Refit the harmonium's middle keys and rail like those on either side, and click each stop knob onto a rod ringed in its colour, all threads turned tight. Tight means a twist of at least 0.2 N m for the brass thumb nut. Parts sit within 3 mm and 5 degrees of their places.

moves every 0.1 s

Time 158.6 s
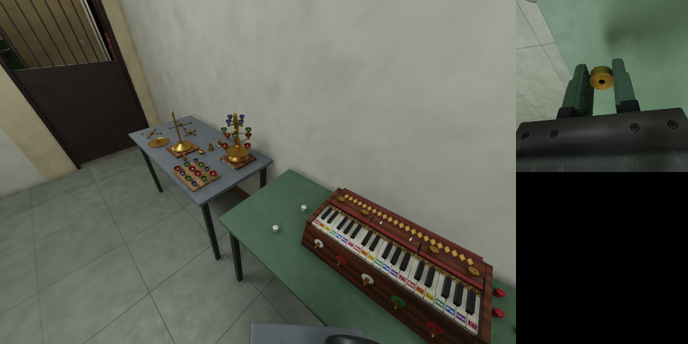C538 R641682238501600499568500573025e595560247

R493452541500489501500
R493454543501489501500
R493453544501489500500
R493454545501489500500
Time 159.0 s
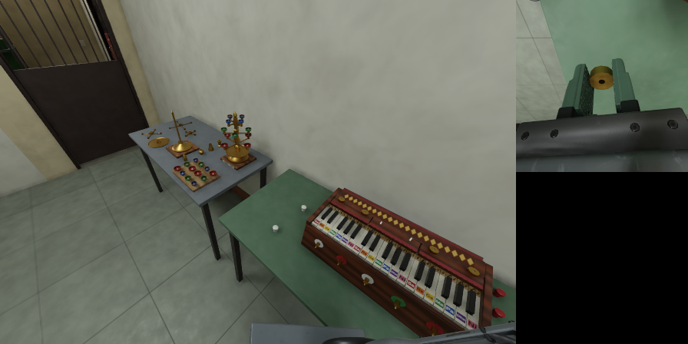C538 R638662256501600500555500583025e580549257

R492459547500488501500
R492472554500486501500
R491485561500485500500
R490495563501484500500
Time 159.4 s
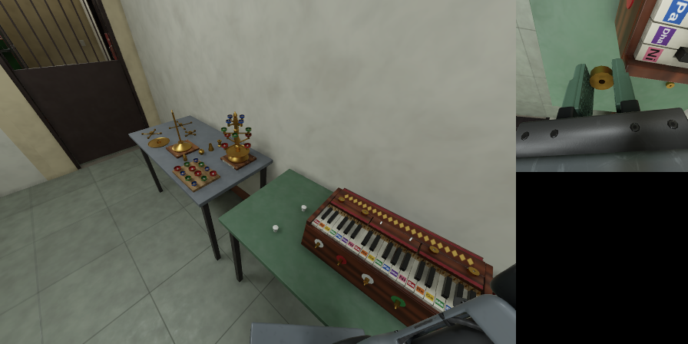C538 R634649278500600499538501592025e570545263

R490497564501484500500
R490498565501483501500
R490498565501484501500
R491498565501484500500
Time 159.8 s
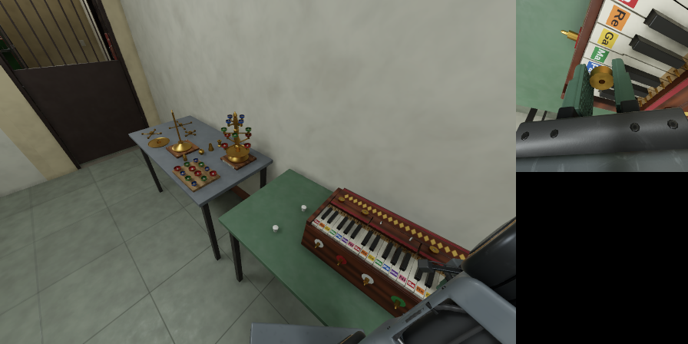C538 R630648304500600500516501599025e570546272

R491497566501483500500
R490497565500483500500
R490498566500484500500
R490499565501484500500
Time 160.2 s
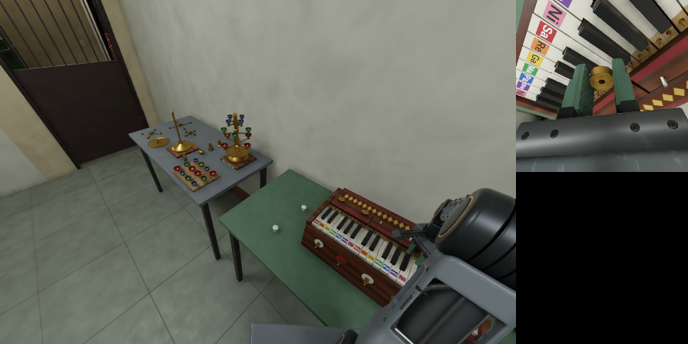C538 R625647331500600499492501600025e573550283

R491499565501484500500
R491499565501484500500
R491501562500484500500
R492506548500488500500
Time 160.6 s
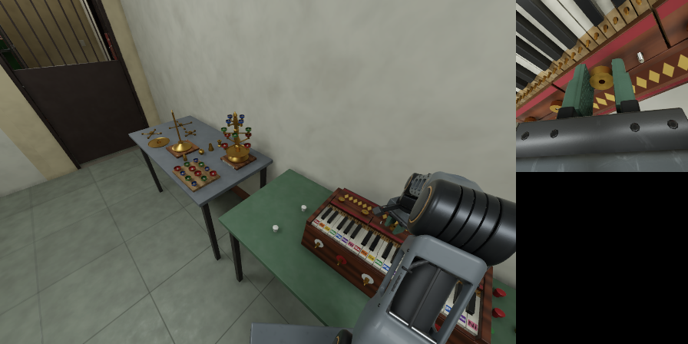C538 R621646357500600499469501595025e575558297

R495509532501492500500
R498507516501496500500
hold
hold
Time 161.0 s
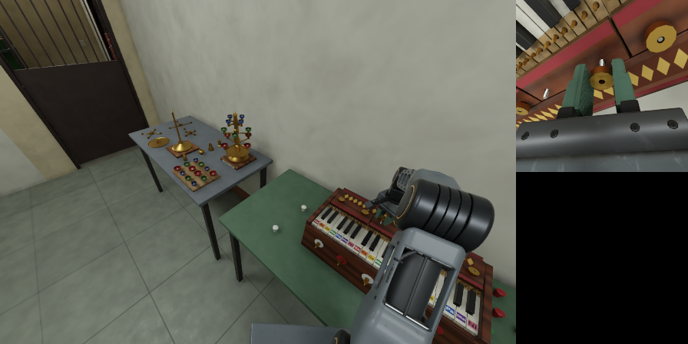C538 R620649366500600500462500593025e576563303

hold
R500501500500500501500
R499503500
R499504499
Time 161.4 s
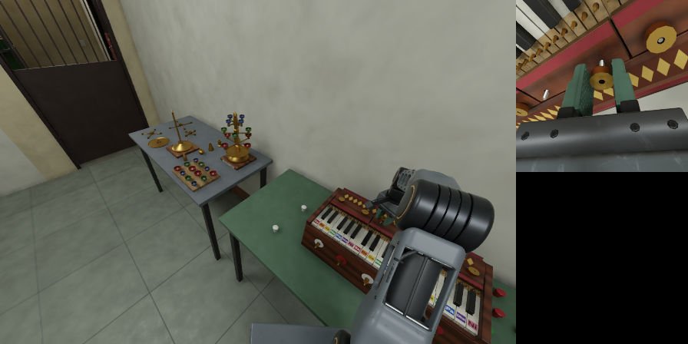C538 R620650366500600500462500593025e576563303

R499505500
R500505500
R500505500
R500504500
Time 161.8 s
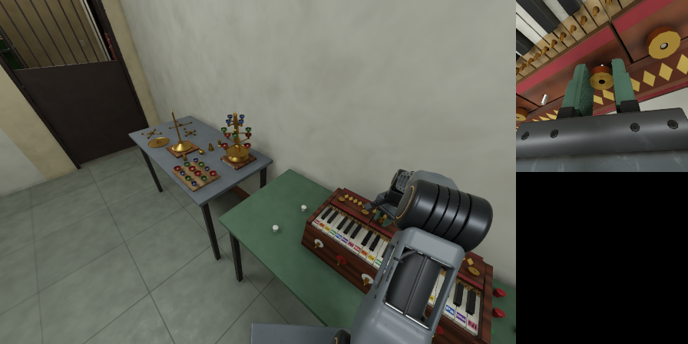C538 R619652366500600500462500593025e576563303

R500504500
R500504500
hold
hold
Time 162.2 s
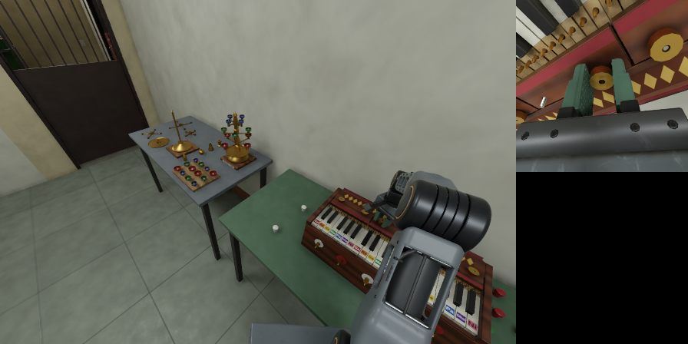C538 R620653366500600500462500593025e576564304

R500501500500523500500
R500501500500546500500
R500501499500556500500
R500501499500558500500
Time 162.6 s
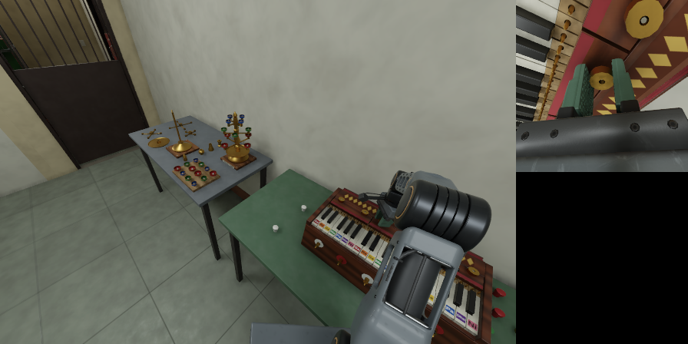C538 R620653366500600500523500597025e576564304

R500502499500559500500
R500502499500558500500
R499502500500558500500
R499502500500558500500
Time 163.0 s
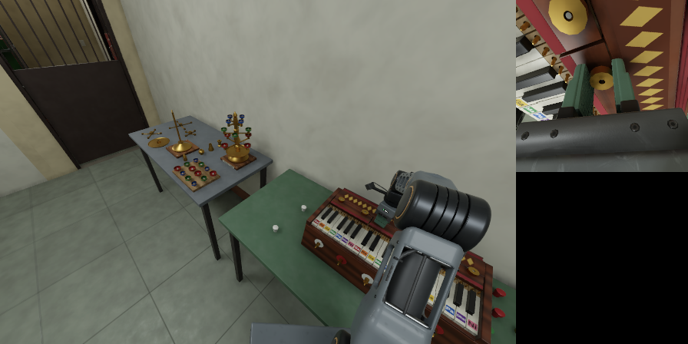C538 R619653366499600499588501548025e576564304

R499502500501558500500
R499502499501557500500
R499502499500558500500
R499502499500558500500
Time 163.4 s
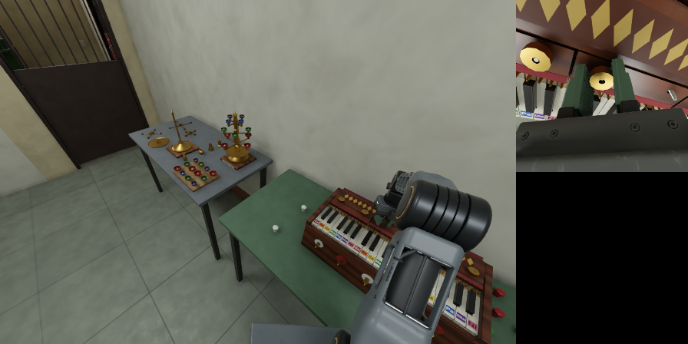C538 R619653366500600500594500467025e576564304

R499502500500558500500
R499502500500557501500
R499502500500558501500
R499502500500558501500
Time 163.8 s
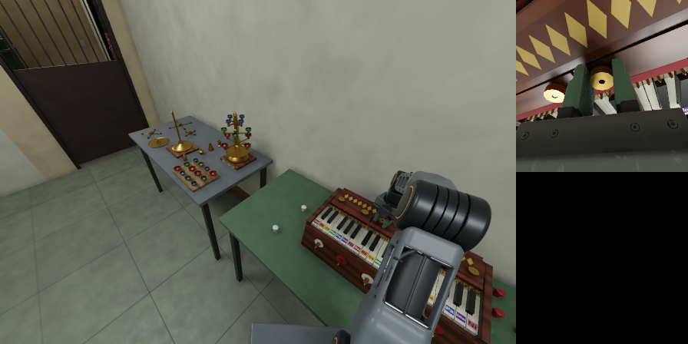C538 R619653366500600500539500408025e576564304

R499502500500558501500
R499502500500558501500
R499502500500558500500
R499502500500558500500
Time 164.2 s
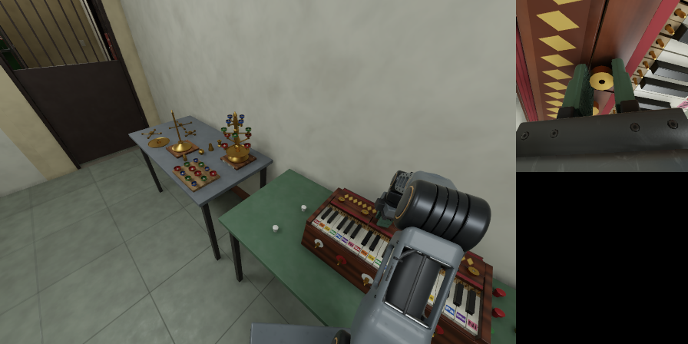C538 R619653366500600500458499409025e576564304

R499502500500557500500
R500502500500558500500
R500502500500559500500
R500502500500558500500
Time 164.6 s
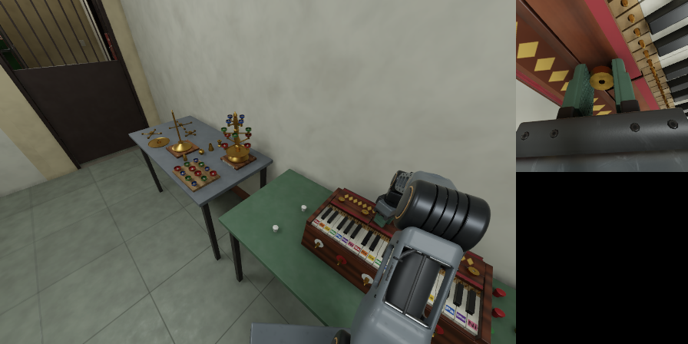C538 R619653366499600499408499460025e577564304

R500502500500557500500
R500502500500554500510
R500502500500535500507
R500502500500510500500
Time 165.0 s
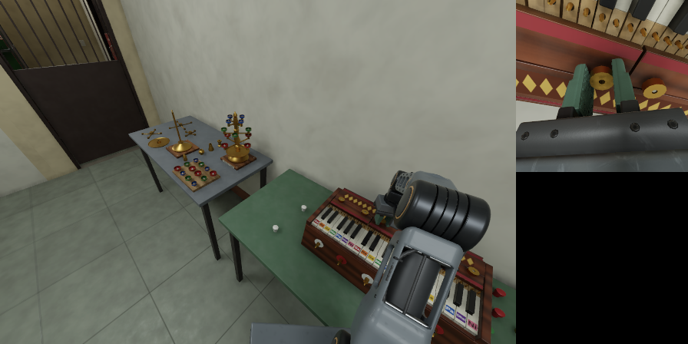C538 R620653366499600499404499529025e577564304

R500502500500479500500
R500502500500454500500
R500499500500442500500
R499499500500438500500
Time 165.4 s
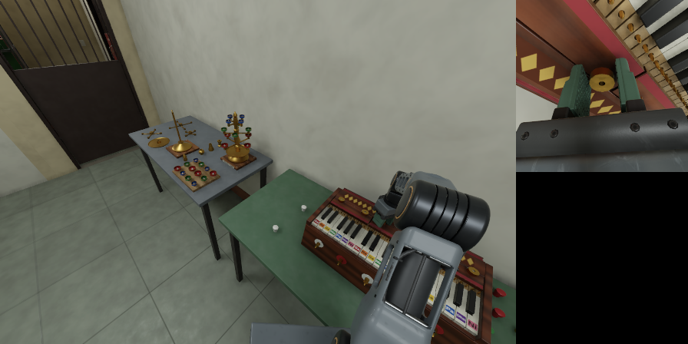C538 R619653366499600499406499466032e577564304

R500499500500438500500
R500500500500439500500
R500500500500439500500
R500500500500438500500
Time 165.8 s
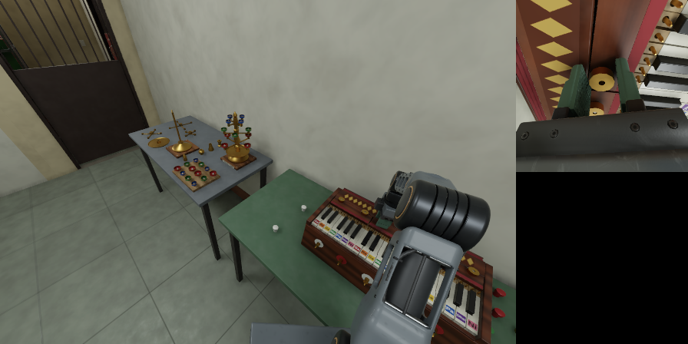C538 R619653366500600500467499405032e576564304

R500500500500438500500
R500500500500439500500
R500500500500439500500
R500499500500438500500
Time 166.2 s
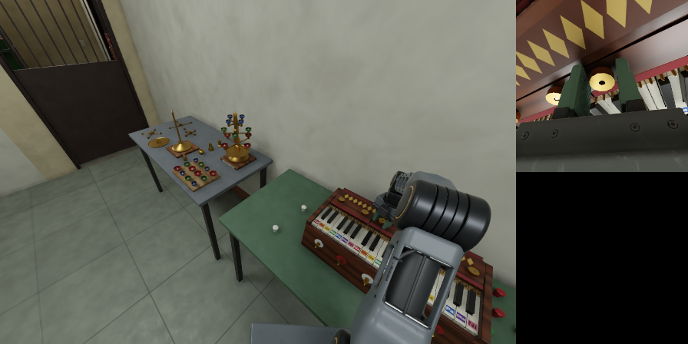C538 R619653366500600500553500415032e576564304

R500499500500438500500
R500500500499439500500
R500500499499438500500
R500500500500439500500
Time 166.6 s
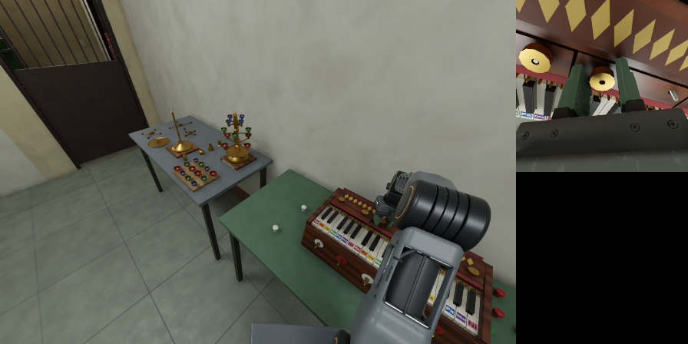C538 R619653366500600500597500477032e576564304

R500500500500439500500
R500500500500439500500
R500500500500439500500
R500500500500438500500
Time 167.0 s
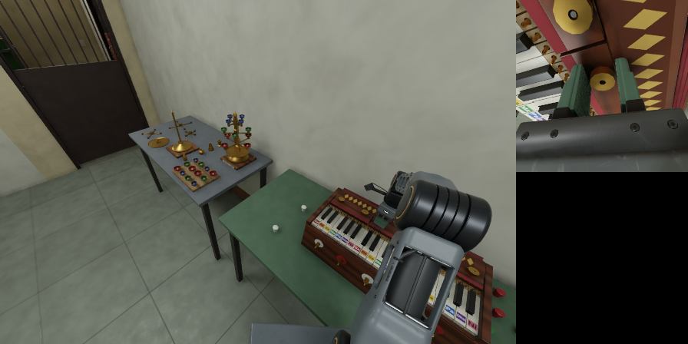C538 R619653366499600500572500570032e576564304

R500500500500438500500
R500500500500439500500
R500500499500439500500
R500500499500439500500
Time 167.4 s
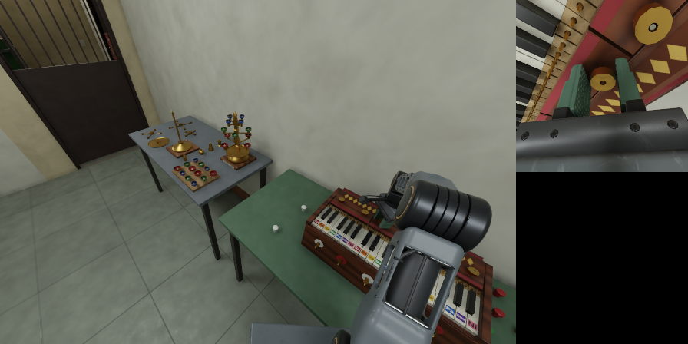C538 R619653366499600500490500600032e577564304

R500499500500440500500
R500499500500444500488
R500500500500464500500
R500500500500487500500
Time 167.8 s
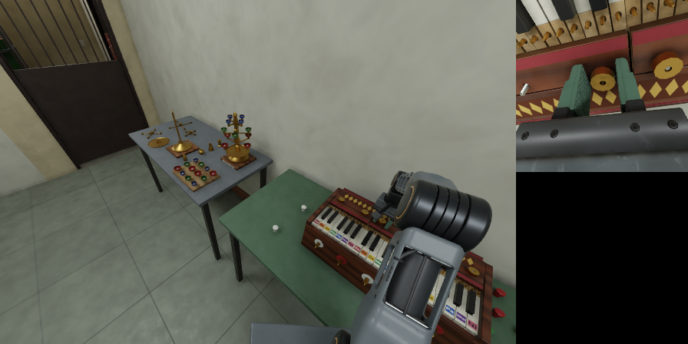C538 R619653366499600500433499574032e577564304

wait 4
R501500500500500500494
hold
hold
R501500500500525500500
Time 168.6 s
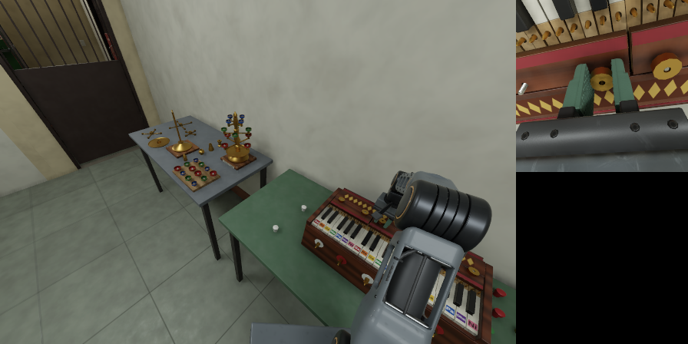C538 R619653366499600500433499574024e577564304

R501500500500550500500
R501500500500561500500
R501500499500562500500
R501500499500562500500
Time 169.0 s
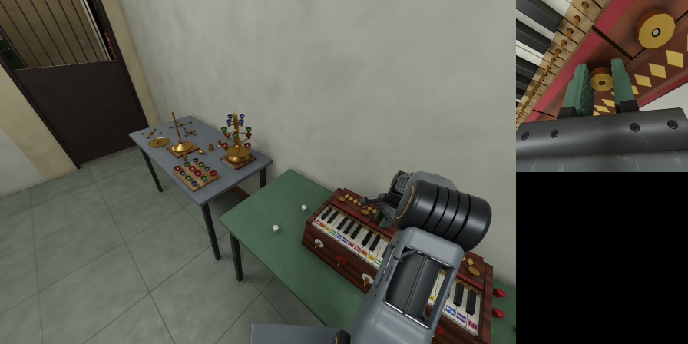C538 R619653366499600500504500600024e577564304

R501500499500562500500
R501500499500563500500
R501500499500562500500
R501500498500561500500
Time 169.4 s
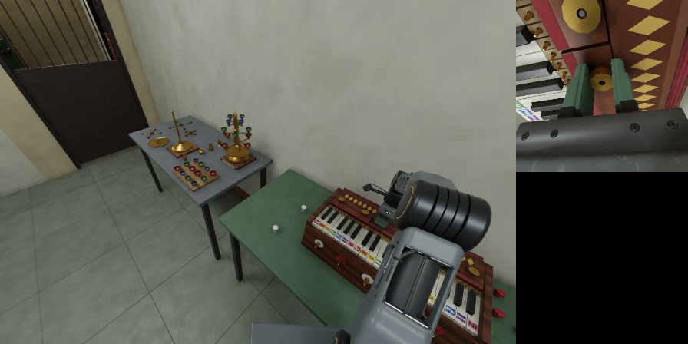C538 R619653366499600500580501560024e577564304

R501500498500562500500
R500500498500563500500
R500500498500560500500
R500500498500546500500
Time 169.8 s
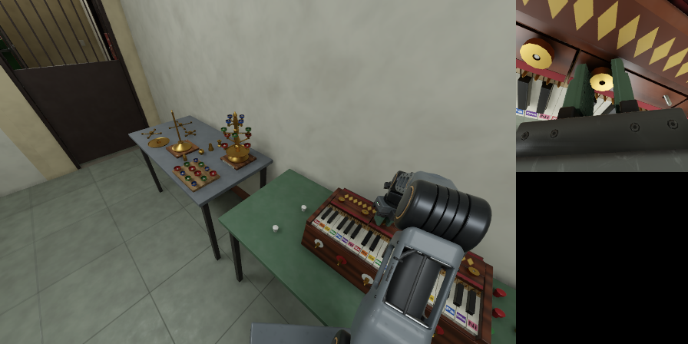C538 R619653366499600500597501477024e576564303

R500500498499530500500
R500500498499523500500
R500500498500521500500
R500500498500521500500
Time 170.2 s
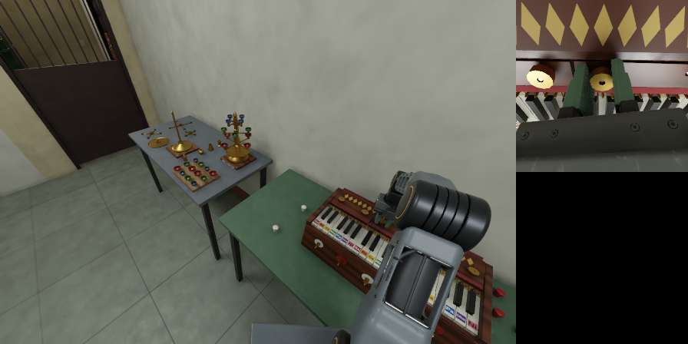C538 R620653366500600500582500442024e576564304

R500500498500523500500
R500500498500537500500
R500500498500552500500
R499501498500560501500
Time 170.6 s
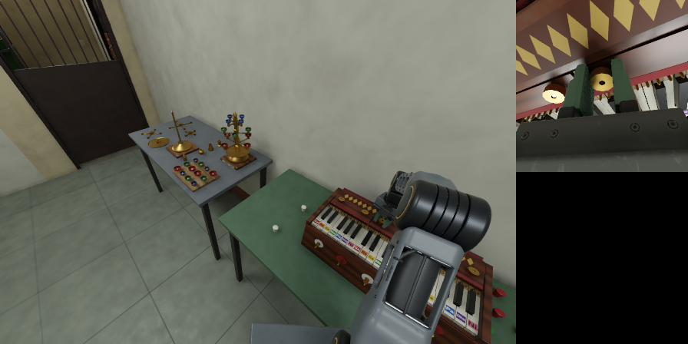C538 R620653366500600500542500409024e576564304

R499501498500561501500
R499501499500562500500
R499501499500562500500
R499501499500562501500
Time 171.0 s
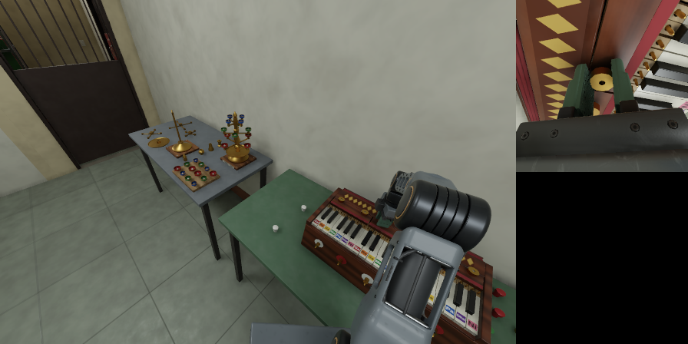C538 R620653366500600500466500406024e576564304

R499501499500561501500
R499501499500562500500
R500501500500562500500
R500501500500561500500
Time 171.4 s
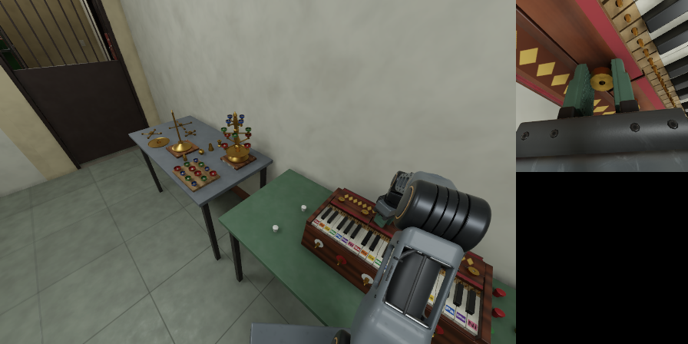C538 R619653366499600500403499478024e577564304

R500501500500558500510
R500501500500537500508
R500501500500512500500
R500501500500479500500
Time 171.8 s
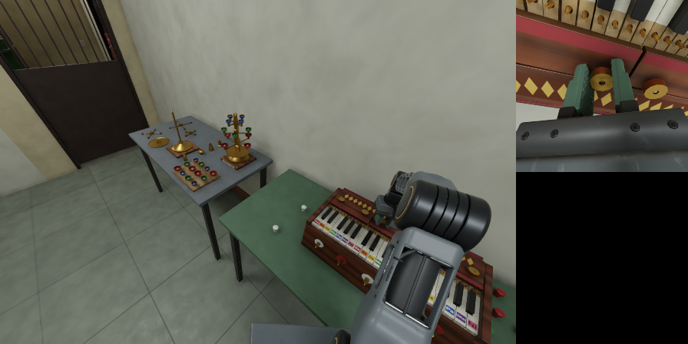C538 R619653366499600500405499532024e577564304

R500501500500453500500
R500500500500441500500
R500499500500438500500
R500499500500438500500
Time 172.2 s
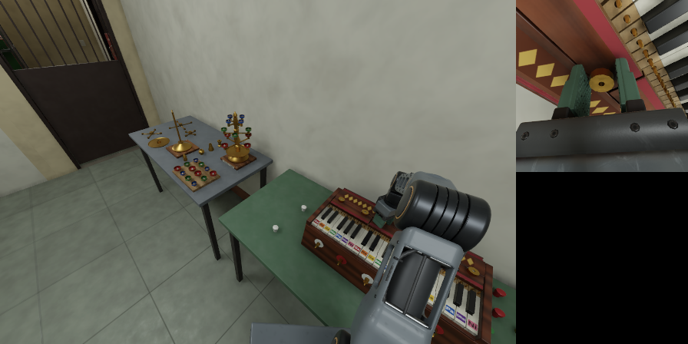C538 R619653366499600499410499457032e577564304

R500500500500439500500
R500500500500439500500
R500500500500439500500
R500500500500439500500
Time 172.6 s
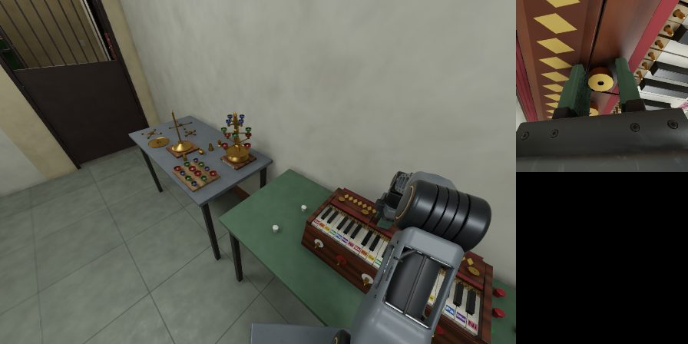C538 R619653365500600500467500406032e576564304

R500500500500439500500
R500500500500438500500
R500500500500439500500
R500500500500439500500
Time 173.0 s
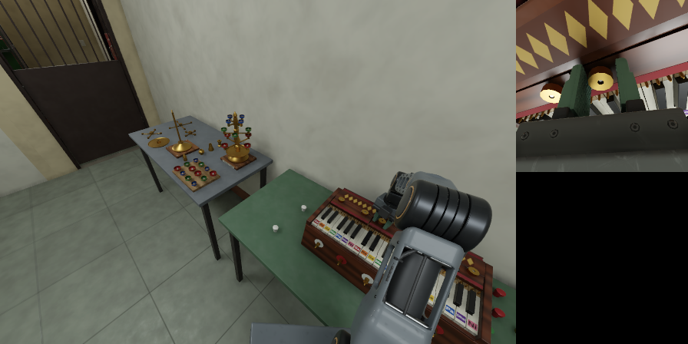C538 R619653365500600500561500421032e576564304

R500500500499438500500
R500500500499439500500
R500500501500439500500
R500500500500439500500
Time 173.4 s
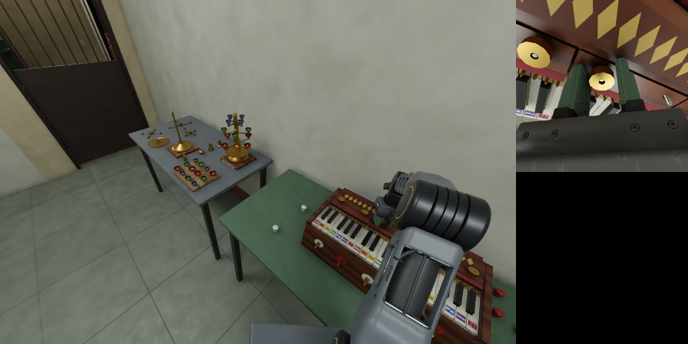C538 R619653366499600500600501498032e577564304

R500499500500439500500
R500499500500439500500
R500500500500439500500
R500500500500439500500
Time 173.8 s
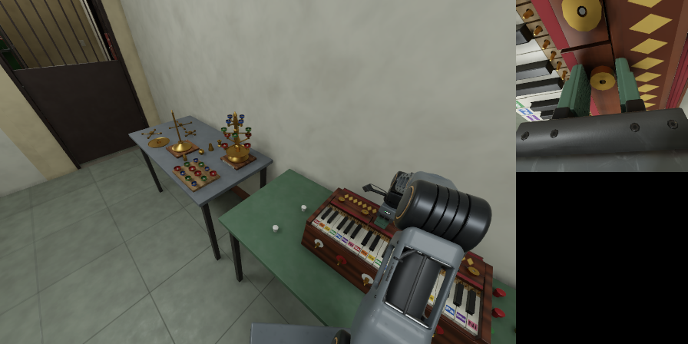C538 R619653366499600500565500576032e577564304

R500500500500438500500
R500500500500438500500
R500500500500439500500
R500500500500439500500
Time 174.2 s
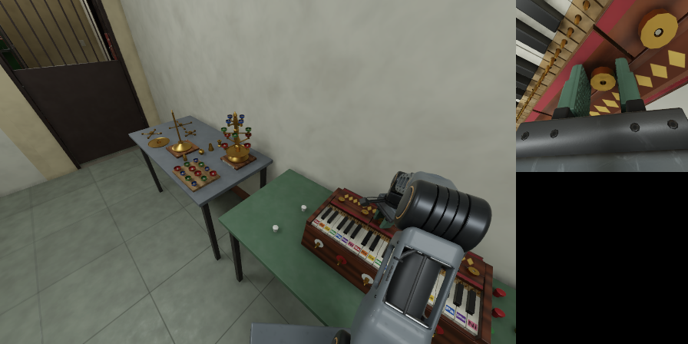C538 R619653366499600500482500598032e577564304

R500500500500443500488
R500500500500465500500
hold
R500500500500498500500
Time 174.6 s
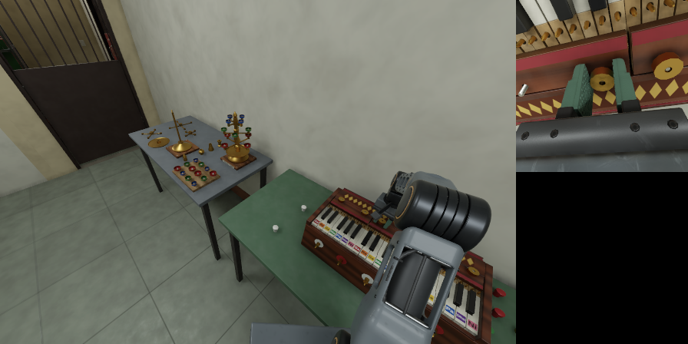C538 R619653366499600500434500575025e577564304

hold
hold
R500500499500501500492
hold
R500500499500500500500
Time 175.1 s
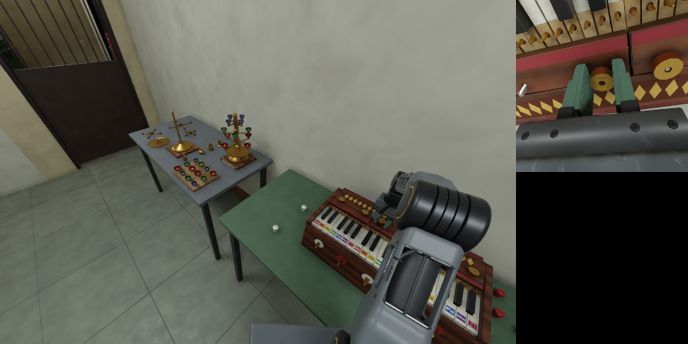C538 R619653366499600500434500575025e577564304

hold
hold
R500500499500525500500
R500500499500549500500
R501500499500560500500
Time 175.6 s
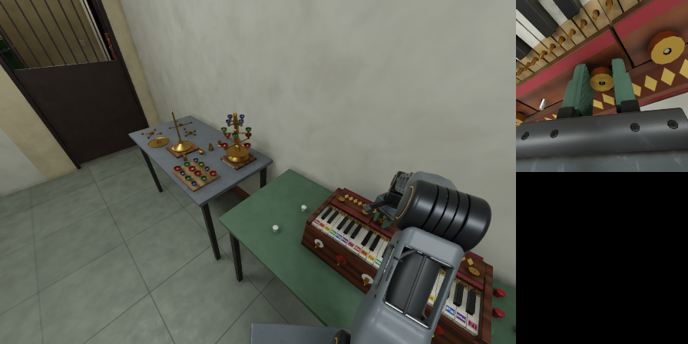C538 R619653366499600500472500596025e577564304

R501500499500562500500
R501500499500563500500
R501500499500562500500
R501500499500562500500
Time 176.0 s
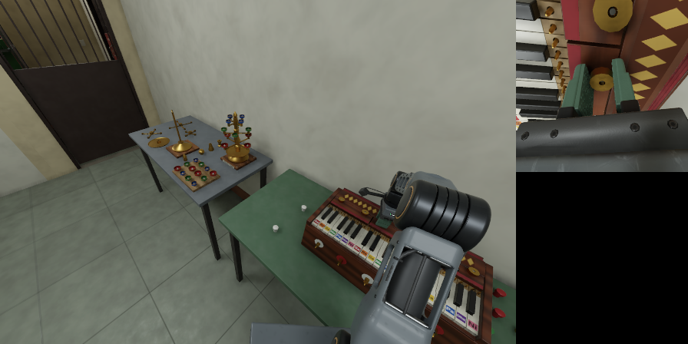C538 R619653366499600500557501582025e577564304

R500500499500562500500
R500500499500562500500
R500500499500562500500
R500500498500562500500
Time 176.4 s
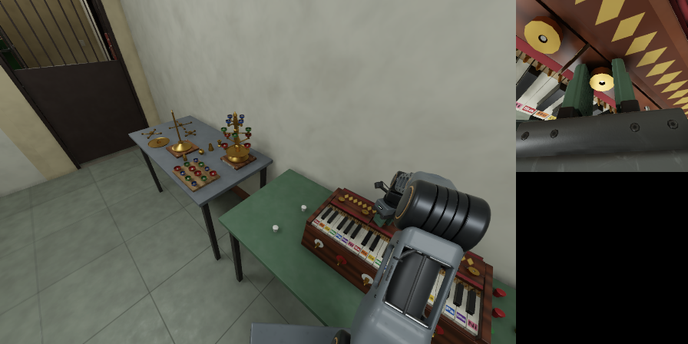C538 R619653366499600500600501508025e577564304

R500500498500562500500
R500500498500562500500
R500500498500563500500
R500500498500562500500
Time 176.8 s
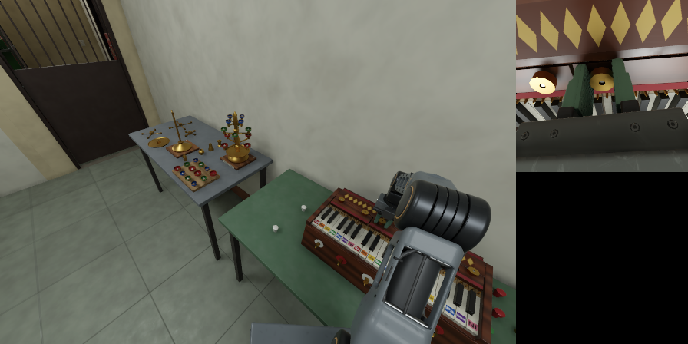C538 R619653366500600500569500427025e577564304

R500500498500558500500
R500500498500545500500
R500500499500531501500
R500500499500523501500
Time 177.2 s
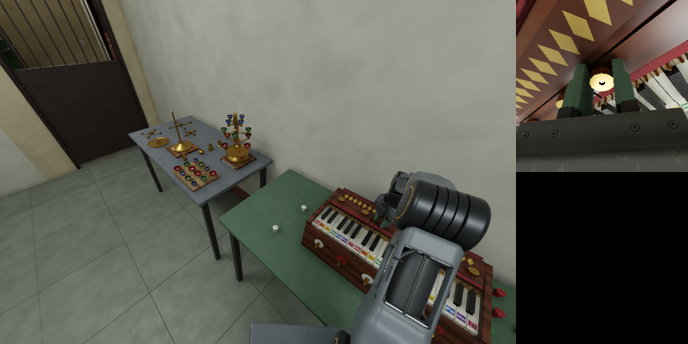C538 R620653366499600500518500402025e577564304

R500500499500521500500
R500500499500521500500
R500500499500524500500
R500500499500537500500
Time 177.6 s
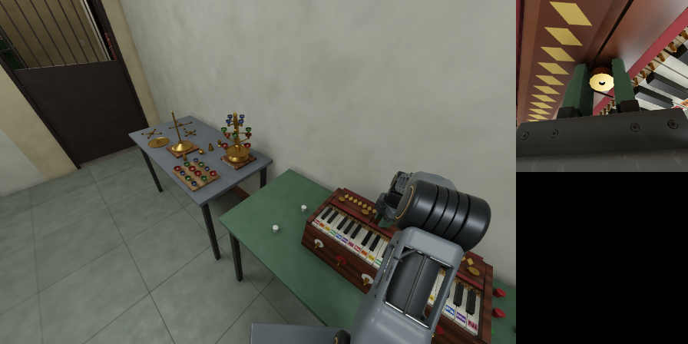C538 R620653366499600500484500401025e577564304

R500500499500552500500
R500500499500560500500
R500500499500562500500
R500500499500561500500
